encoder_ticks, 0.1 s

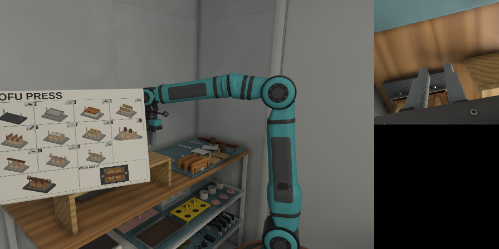R joints -27 1 98 0 80 -72, 606 272 143, 0 0 -100, -99 -15 0, 23. Base. Camera -340 890 489, 73 -65 -22, -66 -75 1
1745,2062,3165,2045,2962,1228,23,0,0,2048

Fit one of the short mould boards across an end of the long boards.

1791,2010,3241,2043,2940,1183,23,0,0,2048
